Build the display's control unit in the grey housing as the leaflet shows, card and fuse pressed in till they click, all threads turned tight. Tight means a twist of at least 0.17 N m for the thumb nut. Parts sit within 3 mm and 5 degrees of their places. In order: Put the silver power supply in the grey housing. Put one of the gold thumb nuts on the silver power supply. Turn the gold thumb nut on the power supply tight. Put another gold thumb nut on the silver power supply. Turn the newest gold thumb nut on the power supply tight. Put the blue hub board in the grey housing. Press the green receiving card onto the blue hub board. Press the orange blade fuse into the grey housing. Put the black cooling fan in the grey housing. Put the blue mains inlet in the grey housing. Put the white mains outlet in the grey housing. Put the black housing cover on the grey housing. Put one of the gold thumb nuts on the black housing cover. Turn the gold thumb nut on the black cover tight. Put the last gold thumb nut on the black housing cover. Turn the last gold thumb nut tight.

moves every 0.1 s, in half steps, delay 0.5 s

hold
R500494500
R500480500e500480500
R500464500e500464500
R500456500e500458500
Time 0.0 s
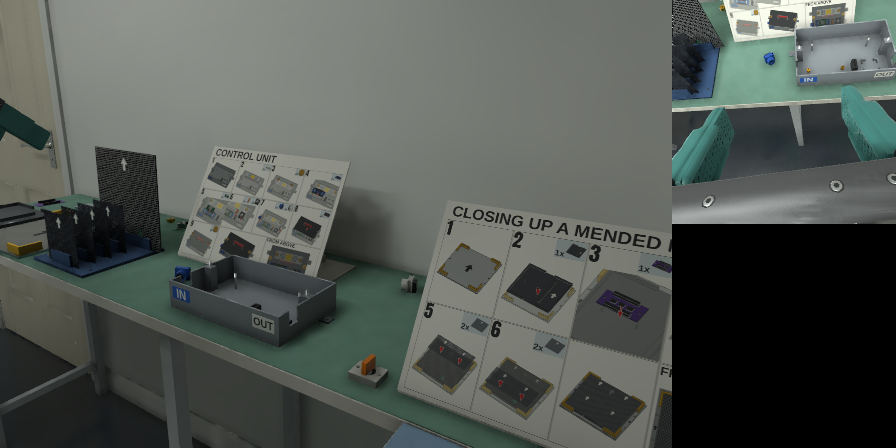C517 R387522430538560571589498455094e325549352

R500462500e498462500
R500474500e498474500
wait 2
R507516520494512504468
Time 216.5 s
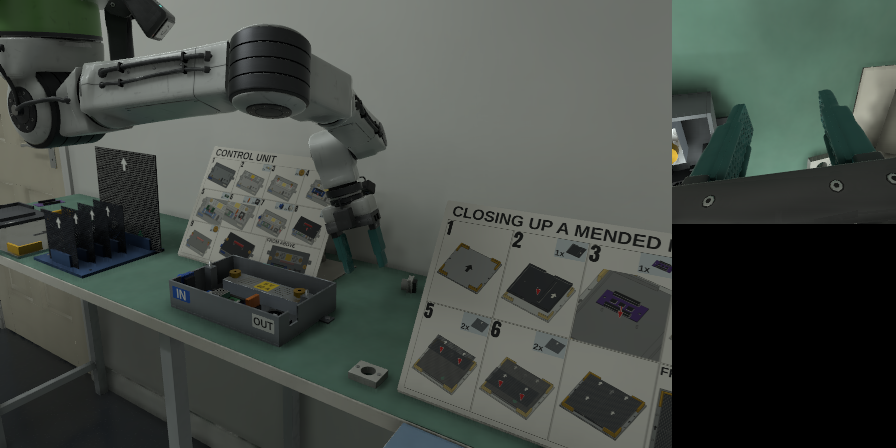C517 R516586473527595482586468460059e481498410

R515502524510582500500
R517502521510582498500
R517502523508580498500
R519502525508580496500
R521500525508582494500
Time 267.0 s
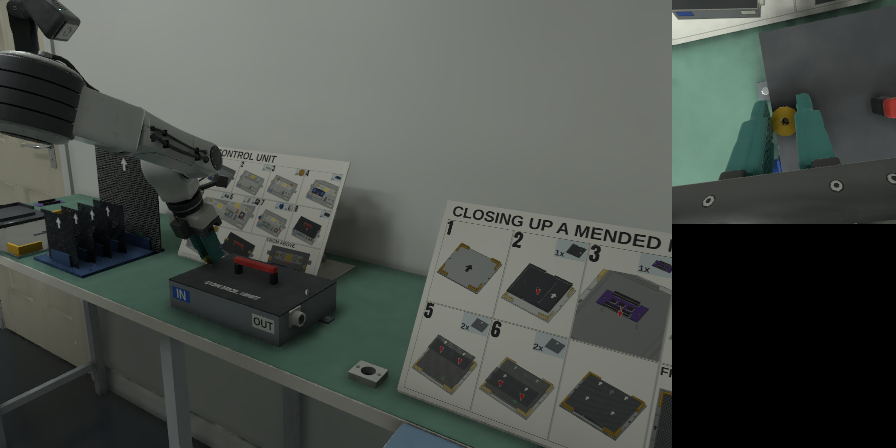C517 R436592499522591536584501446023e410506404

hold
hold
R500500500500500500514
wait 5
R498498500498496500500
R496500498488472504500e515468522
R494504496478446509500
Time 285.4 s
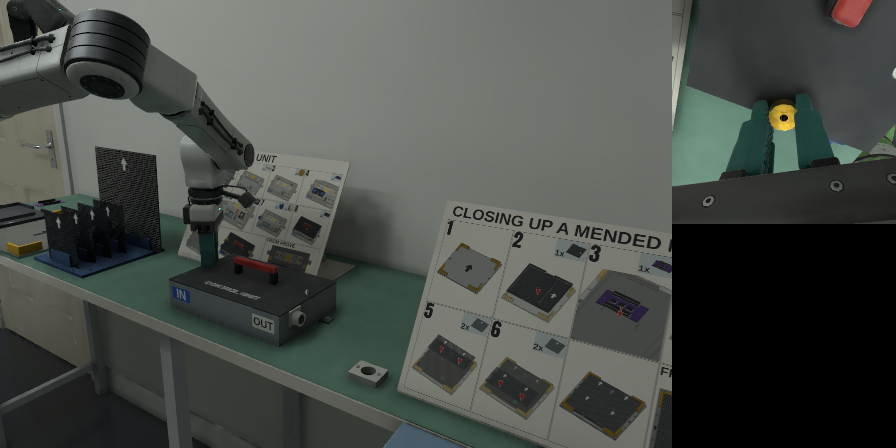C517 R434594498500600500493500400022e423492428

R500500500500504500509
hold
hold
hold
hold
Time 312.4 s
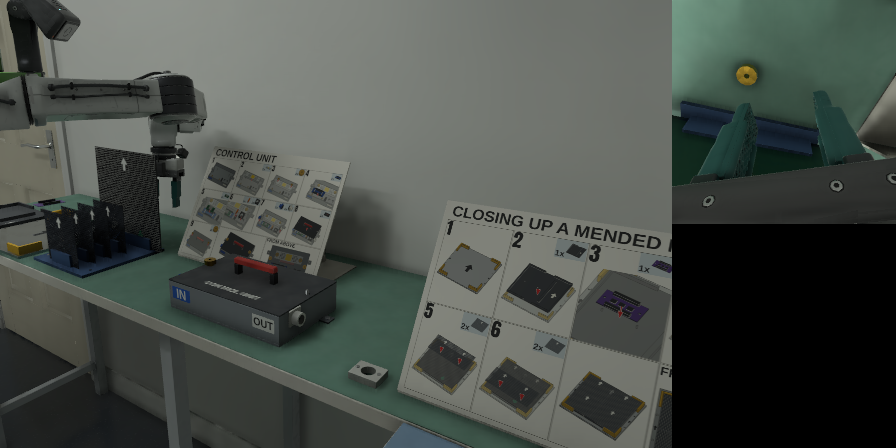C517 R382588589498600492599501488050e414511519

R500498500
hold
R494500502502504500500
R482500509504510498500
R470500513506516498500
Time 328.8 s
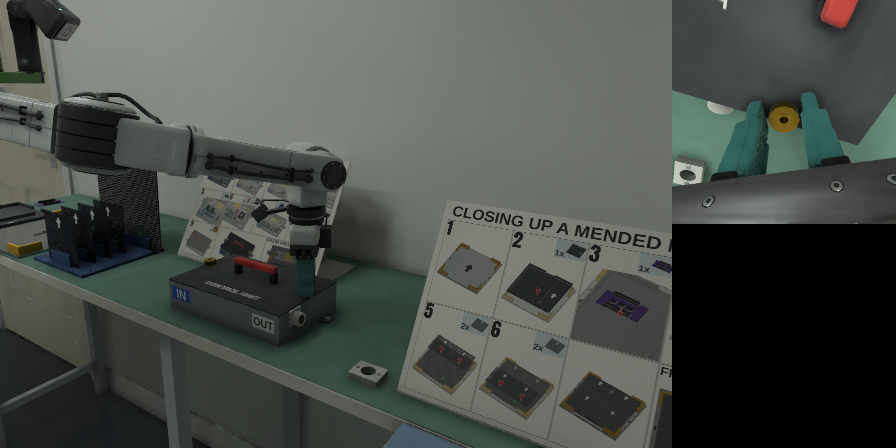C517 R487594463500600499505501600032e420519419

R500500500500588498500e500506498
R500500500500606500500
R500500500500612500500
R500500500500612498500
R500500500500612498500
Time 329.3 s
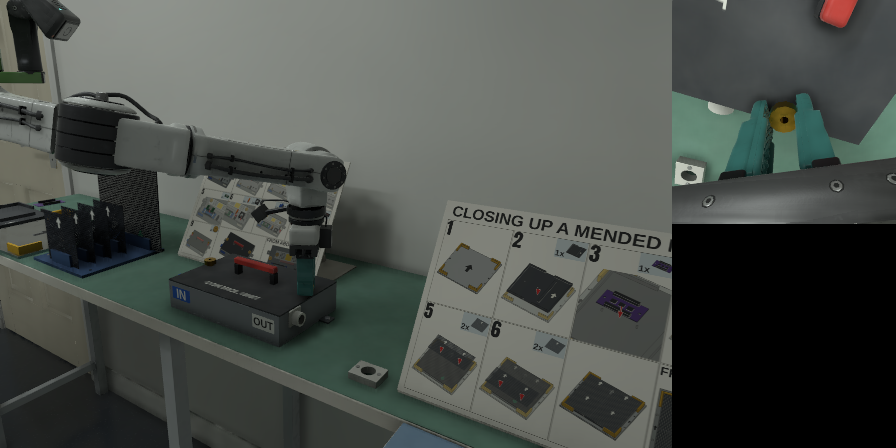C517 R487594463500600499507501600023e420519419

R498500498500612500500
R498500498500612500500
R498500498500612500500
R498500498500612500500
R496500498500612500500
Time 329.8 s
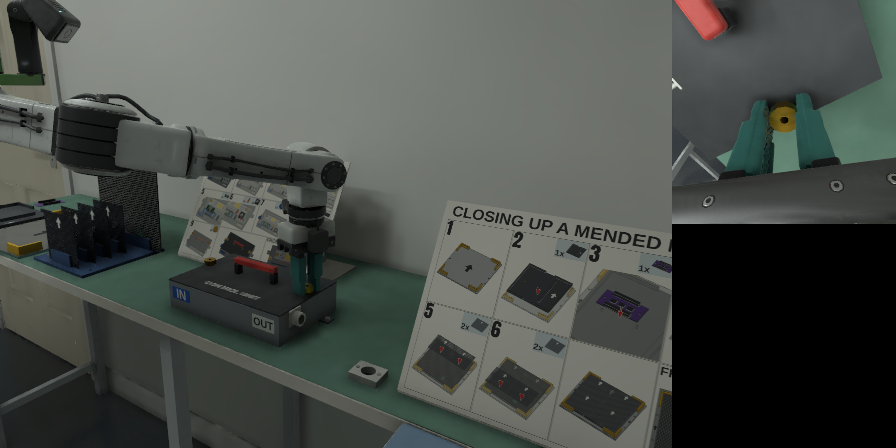C517 R488594463500600499585500553023e420519419

R496500500498610500500
R496500500498610500500e496504498
R496500500500612500500
R496500500500612500500
R496500500500612500500
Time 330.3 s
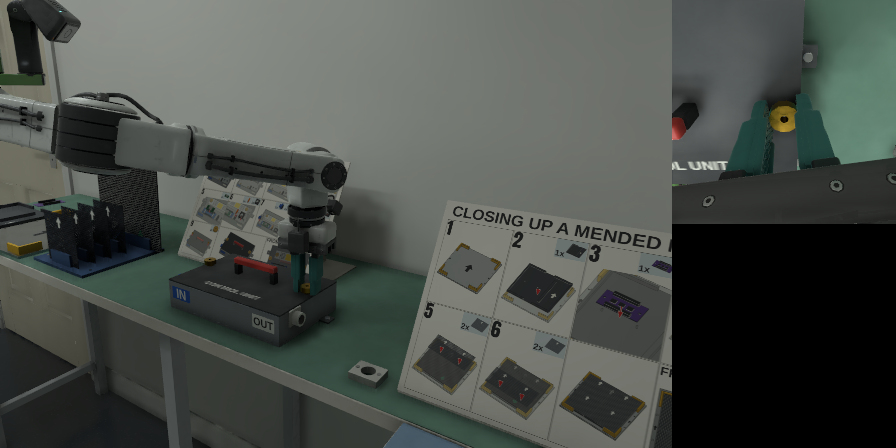C517 R488594463500600500588500452023e420519419

R496500500500612500500
R496500500500612500500
R496500502500612500500
R496500502500610500500
R496500502502610500500
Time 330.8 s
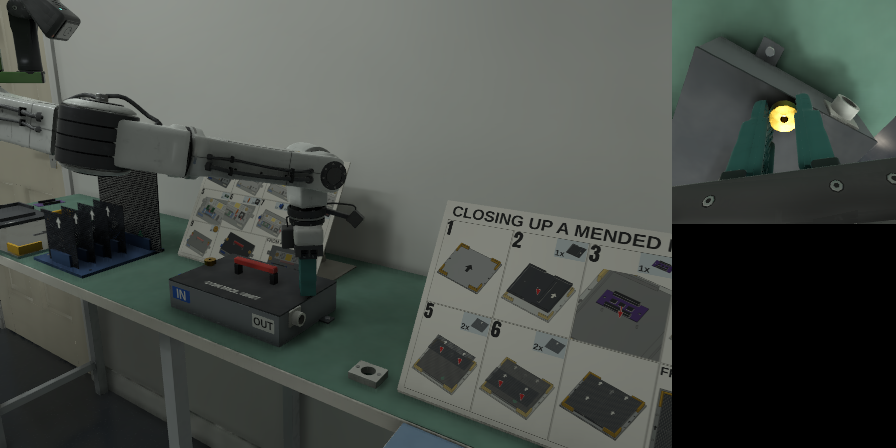C517 R488594463501600499503499400023e420519419

R496500502502604500500
R496500502500566500500
R496500502500524500510
R496500502500504500509
hold
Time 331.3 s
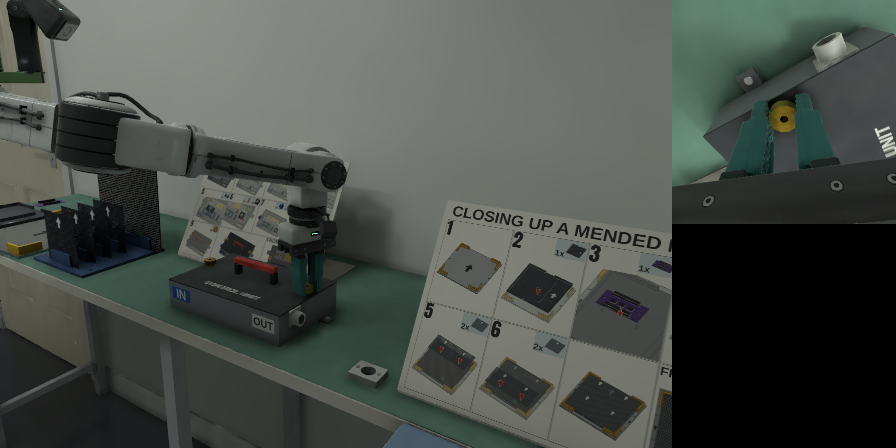C517 R488594463500600499415500447023e420519419

hold
hold
hold
hold
hold
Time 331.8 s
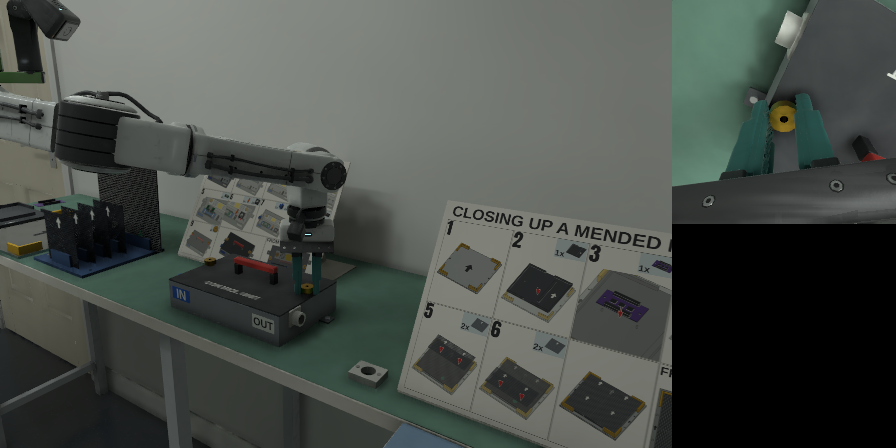C517 R488594463500600499400500496023e420518419

R502498500500452500500
R502496500500406500500
R502496500500390500500
R500498500500388502500
R500500500500388502500
R500500500500390500500
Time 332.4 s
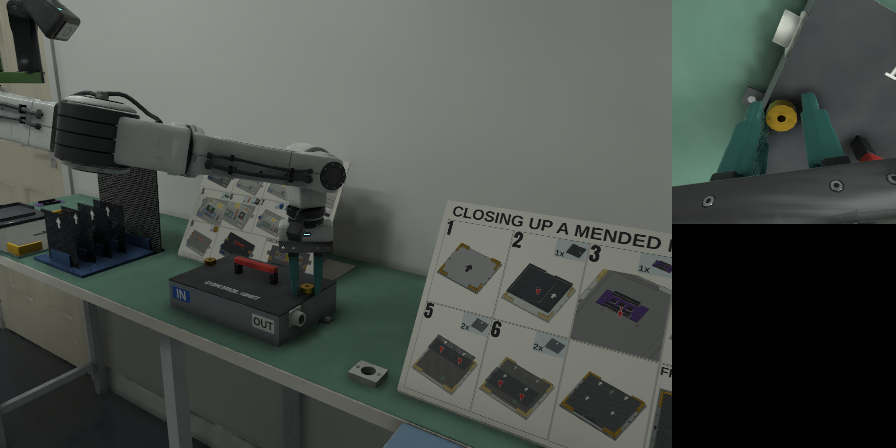C517 R487595463500600499400500491032e420518419

R500498500500390500500
R500498500500388500500
R500500500500388500500
R500500498500388502500
R500500500500388502500
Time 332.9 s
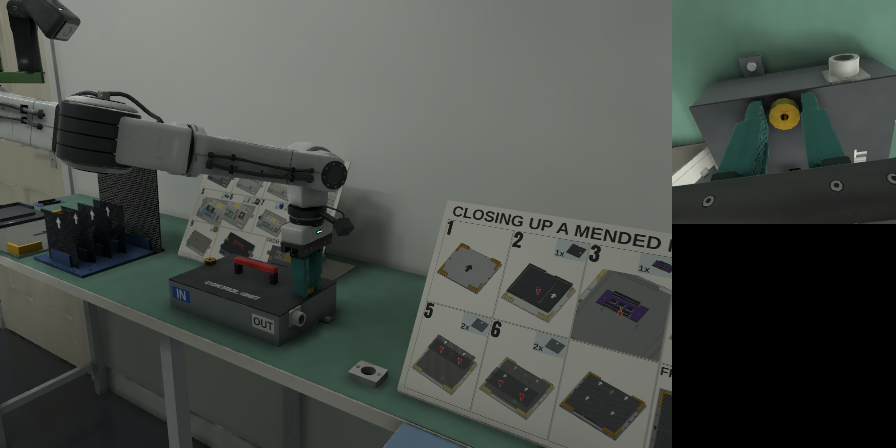C517 R488594463500600499457499410032e420518419

R498498502502388500500
R498498500502388500500
R500500498500390500500
R500500500500390502500
R500500502500388502500
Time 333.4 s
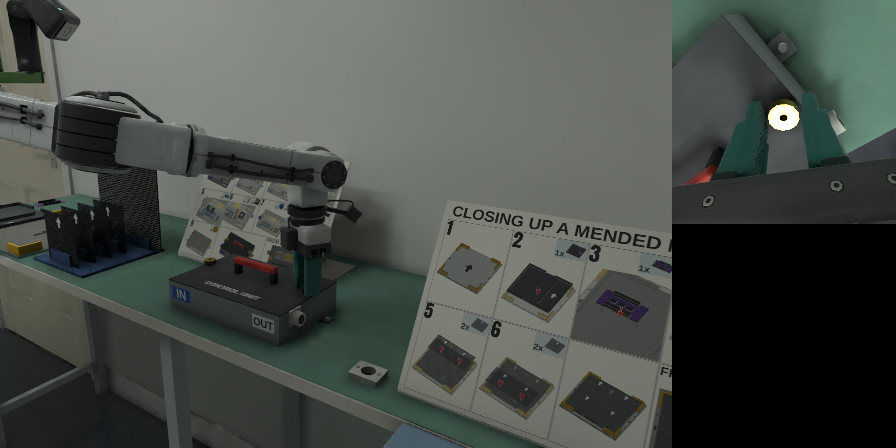C517 R488594463500600499557499418032e420518419

R500500500500388500500
R500500500500388500500
R500498500500388500500
R498498500500388500500
R498498498500390500500
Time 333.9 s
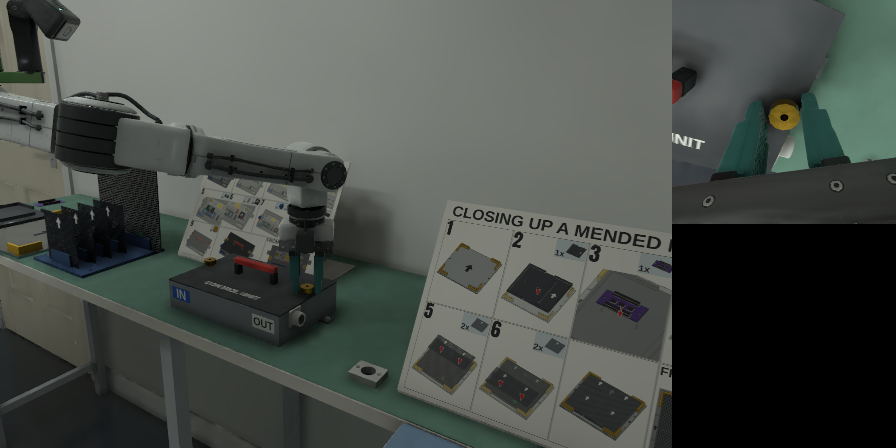C517 R488594463500600500600500507032e420519419

R500500500500396502500
R500500502500434502500
R500500500500476500500
hold
R500498500500502500469
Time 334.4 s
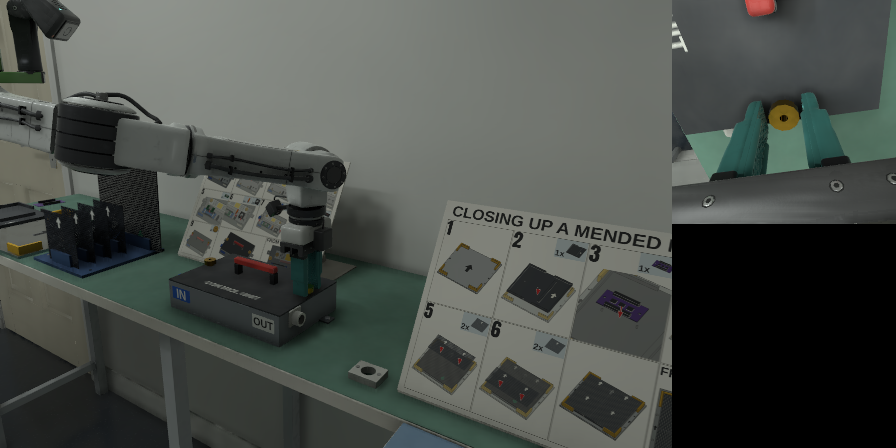C517 R488594463500600500543500590032e420519419

hold
R500500500500500500500
hold
hold
hold
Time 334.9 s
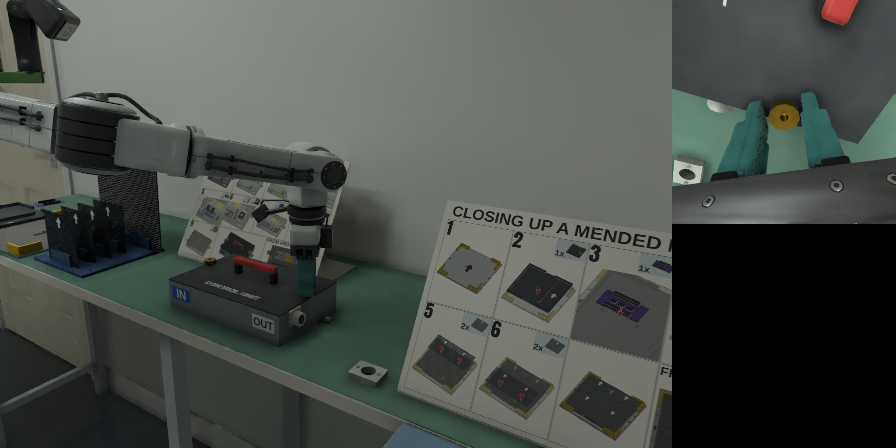C517 R488594463500600500505500600032e420519419

R498500500500508500500
R498500500500546500500
R498500500500588500500e498506498
R498500500500608500500
R498500500500612500500
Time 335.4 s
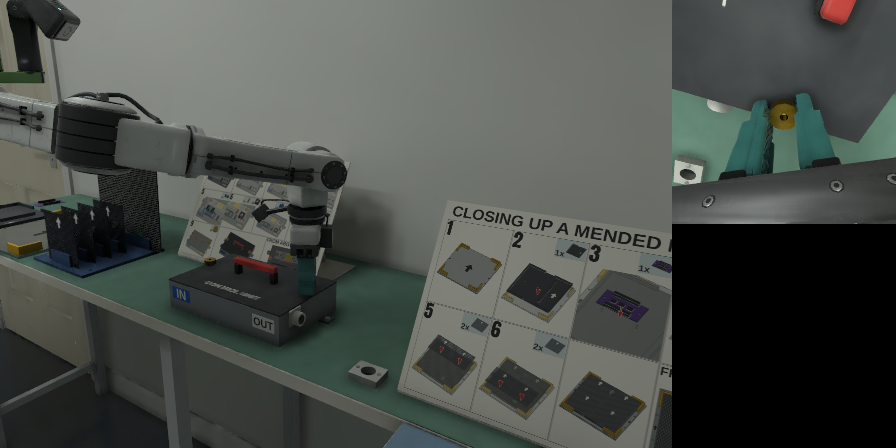C517 R488594463500600500505500600023e420519419

R500500500500612500500
R500500500500612500500
R500500500500612498500
R500500500500612498500
R500500500500612500500
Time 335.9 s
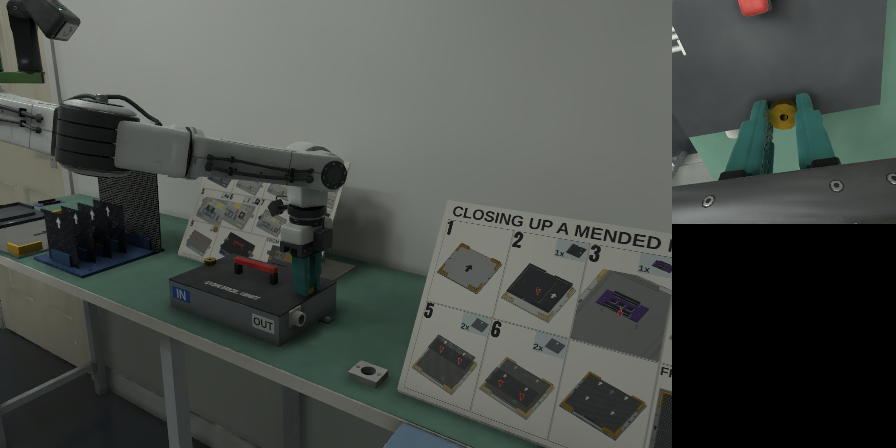C517 R488594463500600500564500577023e420519419

R500500500498612500500
R500500500498612498500
R500500500500612498500
R500500500500612498500
R500500500500612500500
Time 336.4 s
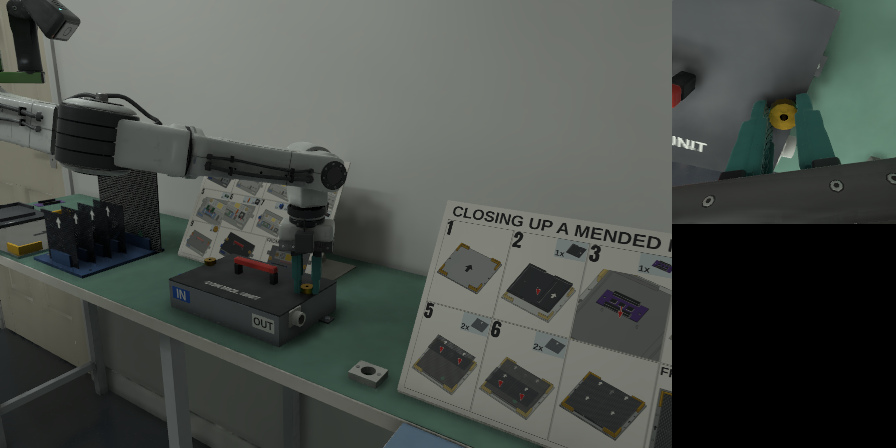C517 R488594463500600500598500482023e420519419

R500500500500612500500
R500500500500612500500e500506500
R500500500498612500500
R500500500498610500500
R500500500500610498500
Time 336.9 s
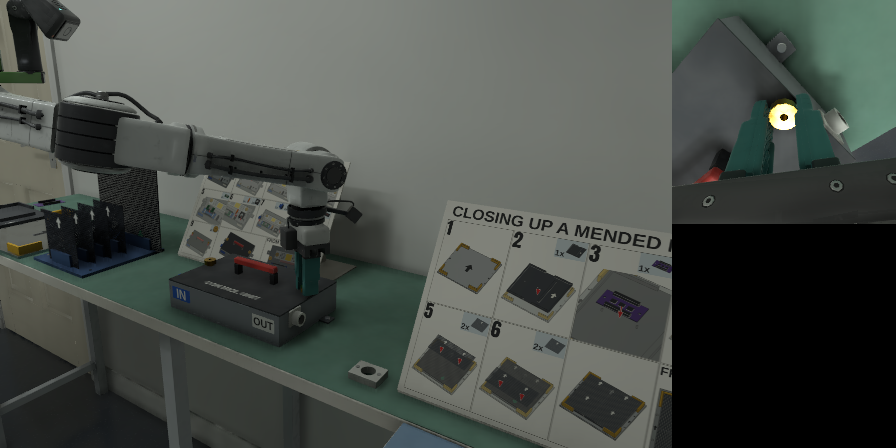C517 R488594463500600500534500406023e420519419

R500500500500612498500
R500500500500612500500
R500500500500604500500
R500500500500566500500
R500500500500524500510
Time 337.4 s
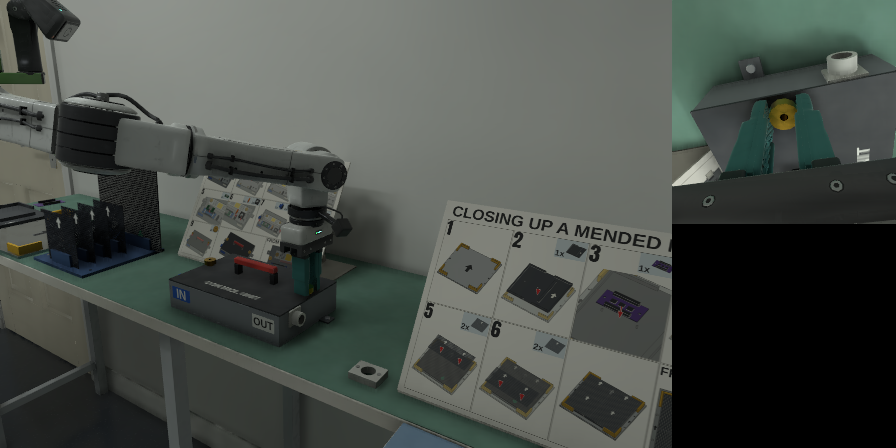C517 R488594463500600500436500423023e420519419

R500500500500504500508
hold
hold
hold
hold
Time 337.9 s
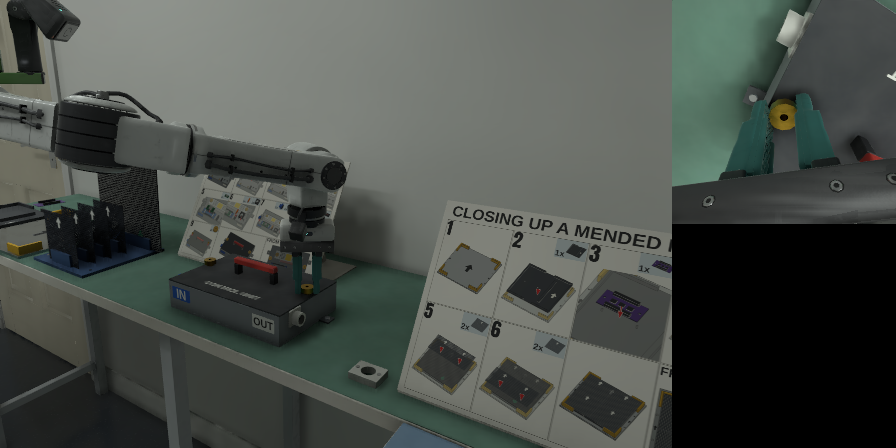C517 R488594463500600500400500494023e420518419

R498500500500492500500
R498500500500454500500
R500500500500412500500
R500498500500392500500
R500498500500388500500
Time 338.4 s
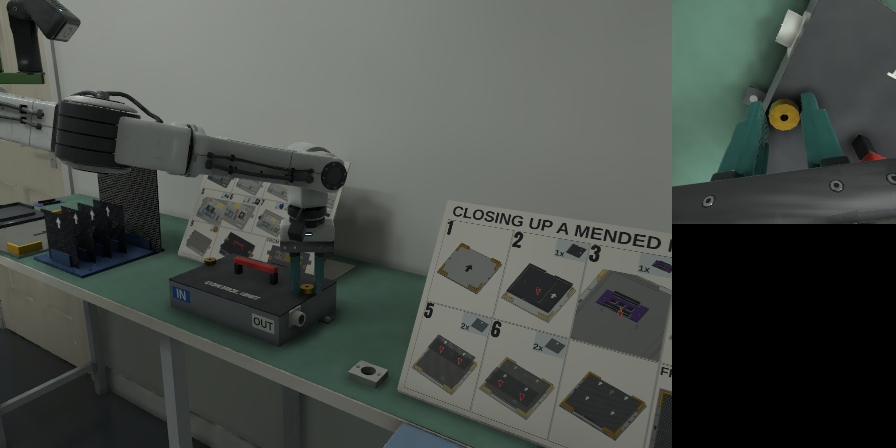C517 R488594463500600500400500495031e420518419

R500498500500388500500
R500500500500388500500
R500500500500388500500
R500500500500388500500
R500498500500390500500
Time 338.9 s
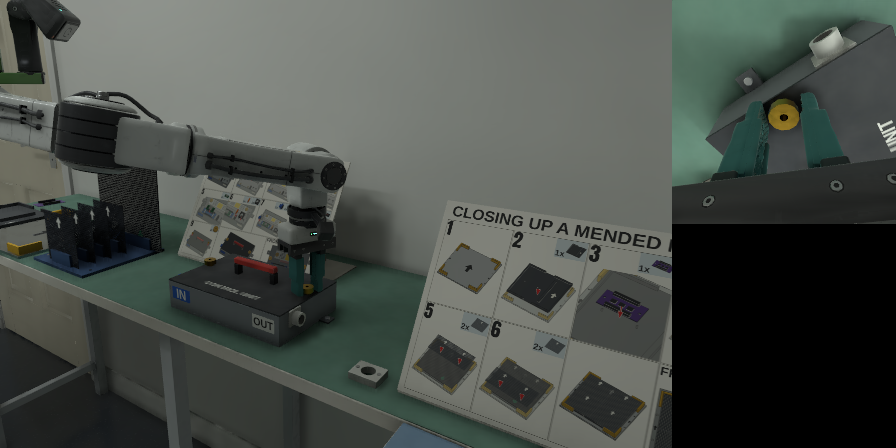C517 R488594463500600500424500435031e420519419

R498498500500390502500
R498500500500388502500
R500500500500388500500
R500500500500388500500
R500498500500388500500
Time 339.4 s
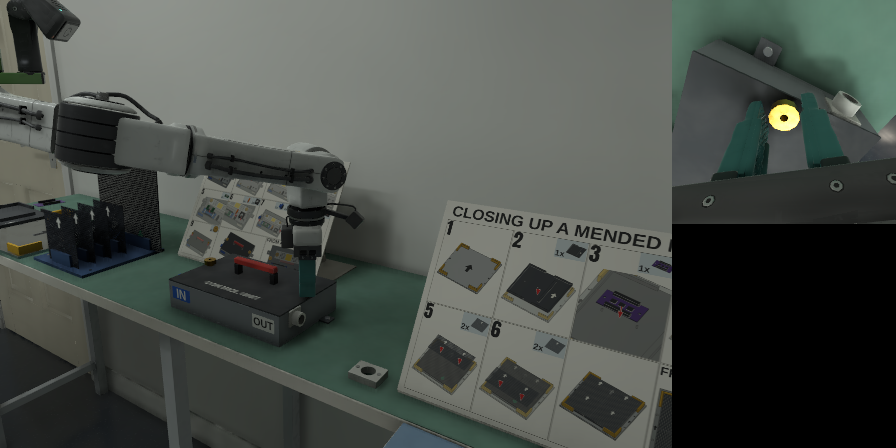C517 R488594463500600500518500402031e420519419

R500498500500388500500
R500500500500390500500
R500500500500390502500
R500500500500388502500
R500498500500388500500
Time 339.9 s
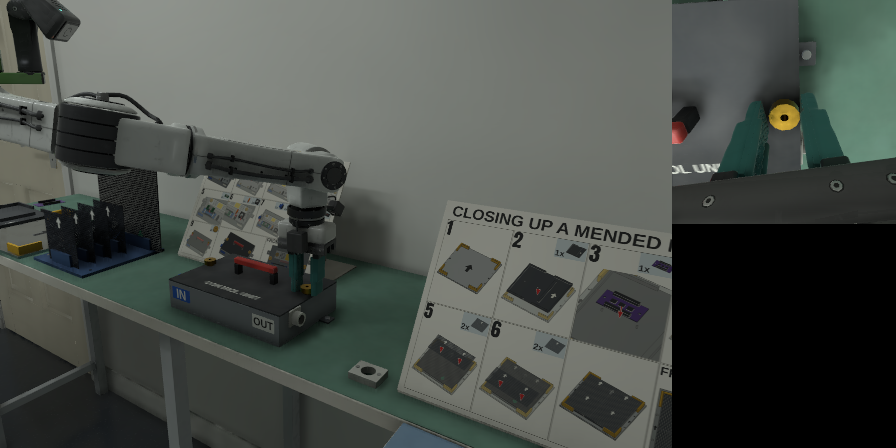C517 R488594463500600499594500467031e420519419

R498500500500388500500
R498500500500388502500
R500500500500396502500
R500498500500436500500
R500498500500478500500
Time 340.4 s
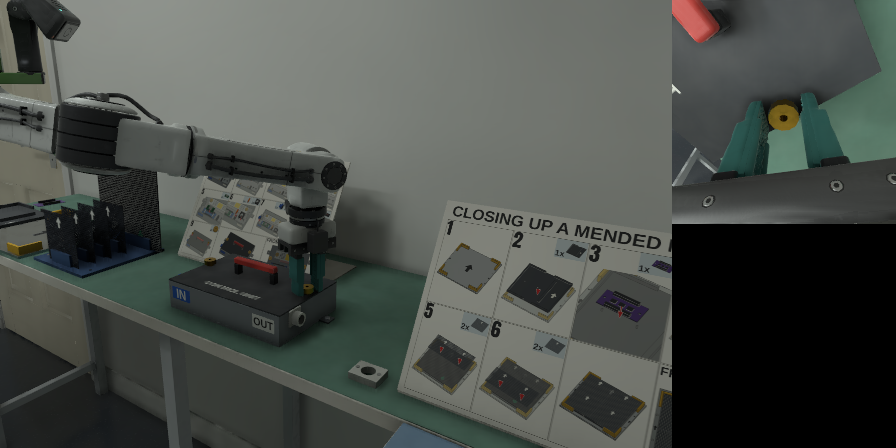C517 R488594463500600499576500565031e420519419

R500500500500496500500
R500500500500500500469
hold
hold
hold
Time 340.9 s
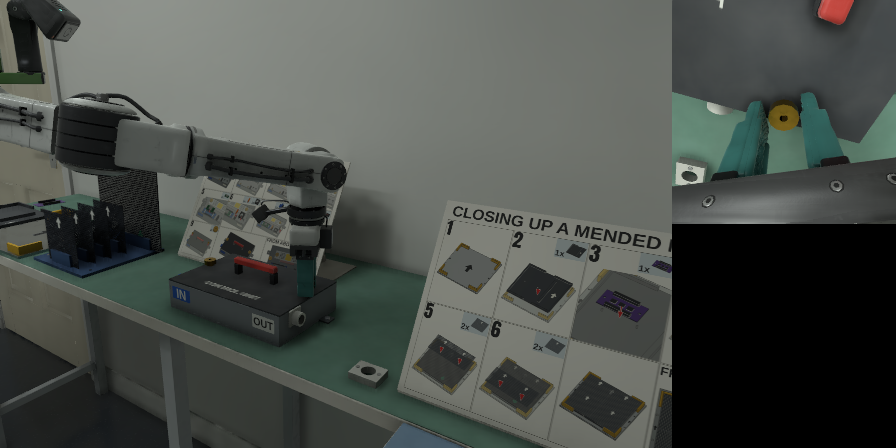C517 R488594463500600500505500600031e420519419

hold
hold
hold
hold
R498500500500546500500
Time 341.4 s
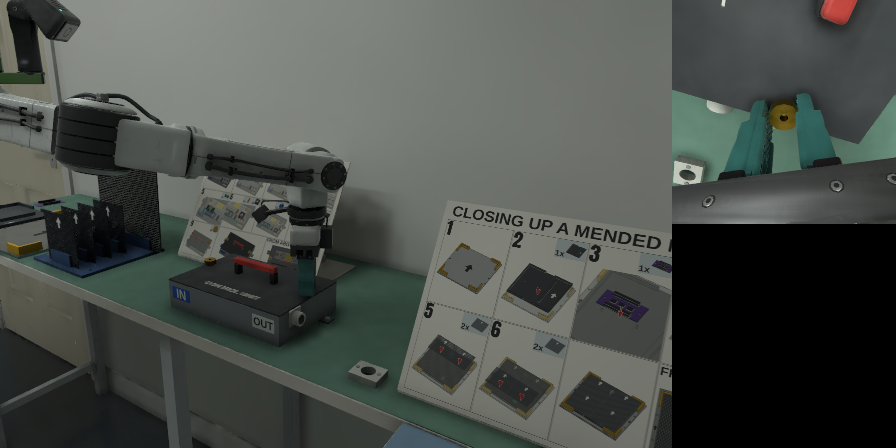C517 R488594463500600500505500600024e420519419

R498500500500592500500
R500500500500610500500e498508500
R500500500500612500500
R500500500500612498500
R500500500500612498500
R500500500500612500500
R500500500500612498500
R500500500500612498500
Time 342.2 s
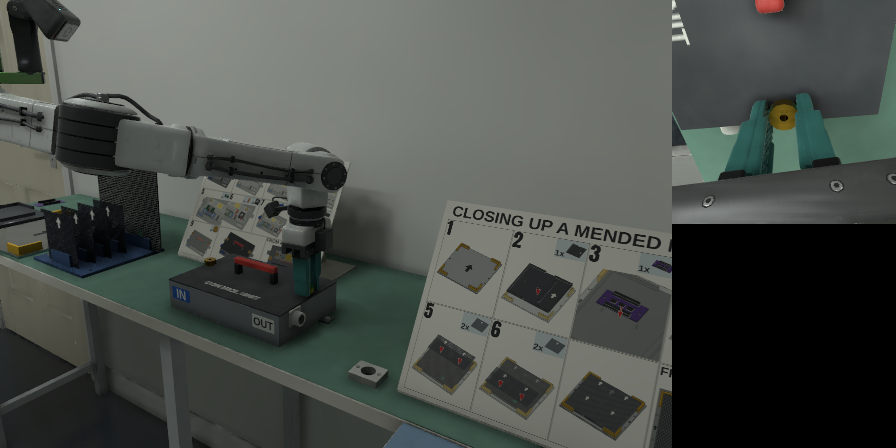C517 R488594463500600500556501583023e420520419

R500500500500612498500
R500500500500612500500
R500500500500612500500
R500500500498610498500
R500500500498610498500
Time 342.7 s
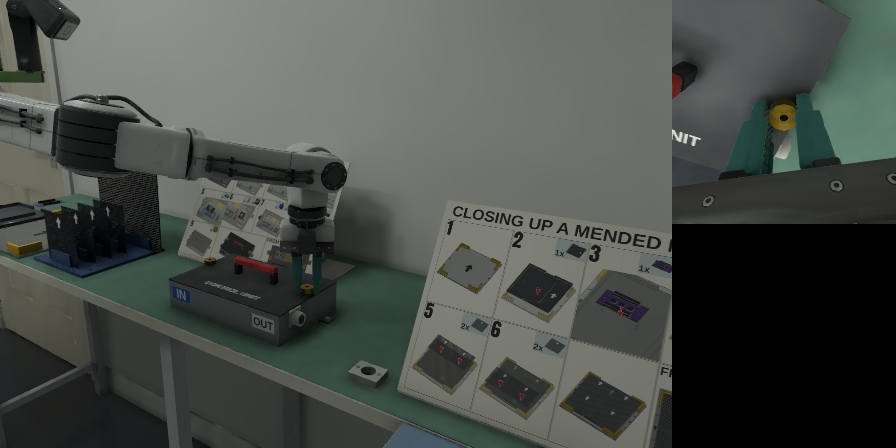C517 R488594463500600500600500493023e420520419

R500500500500612500500
R500500500500612500500
R500500500500612500500
R500500500500612498500
R500500500498612498500
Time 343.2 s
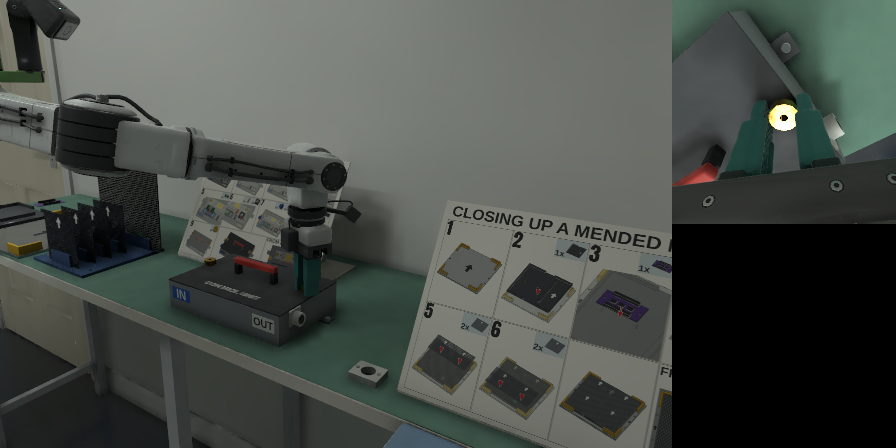C517 R488595463500600500544500410023e420519419

R500500500500612500500
R500500500500612500500
R500500500500604500500
R500500500500566500500
R500500500500524500510
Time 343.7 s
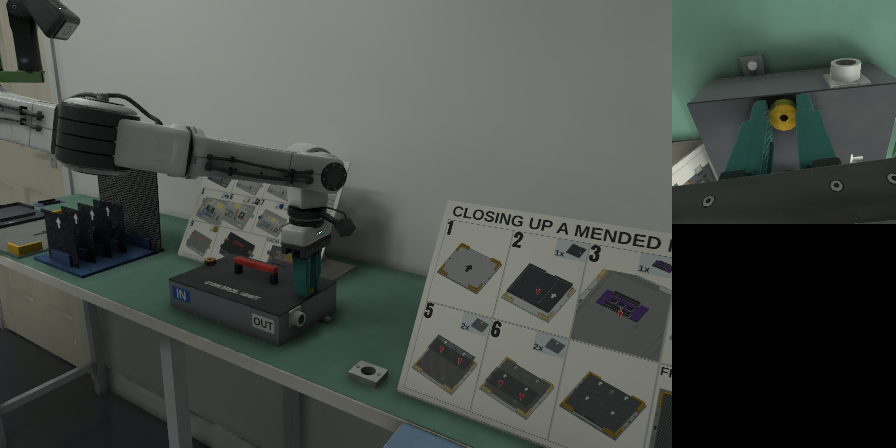C517 R488595463500600500444500417023e420519419

R500500500500504500508
hold
hold
hold
hold
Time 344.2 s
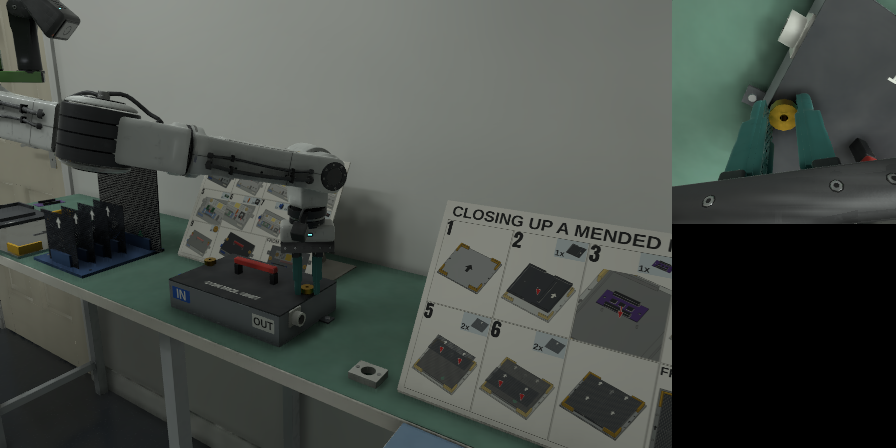C517 R488595463500600500400500493023e420518419

R498498500500492500500
R498498500500452500500
R500500500500412500500
R500500500500392500500
R500500500500388500500
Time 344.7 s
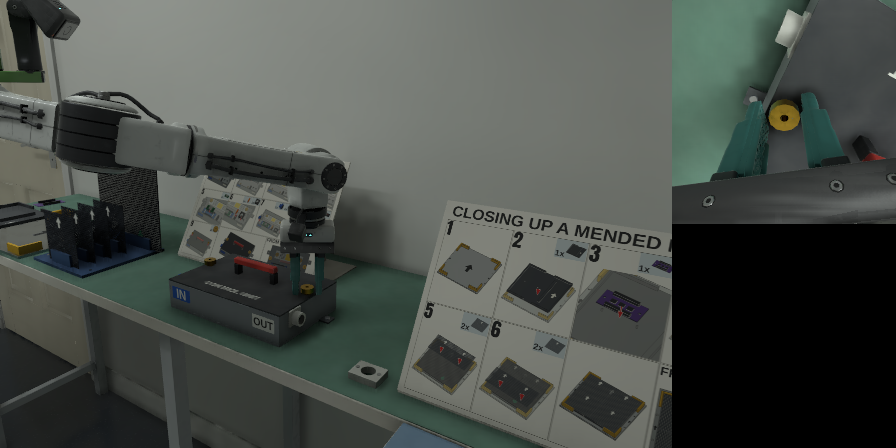C517 R488595463500600500400500495031e420518419

R500498500500388500500
R500498500500390500500
R500498500500390500500
R500500500500388502500
R500500500500388502500
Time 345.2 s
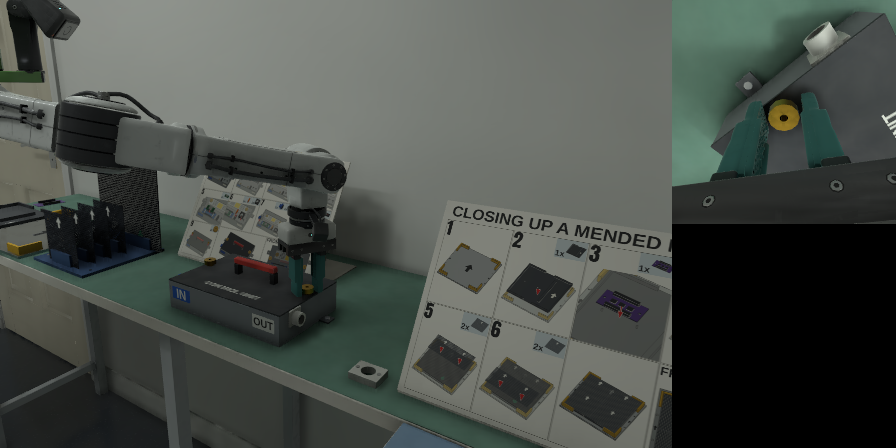C517 R488595463500600499418500443031e420518419

R498500500500388500500
R498498500500388500500
R500498500500388500500
R500500500500388502500e502510502
R500500500500390502500
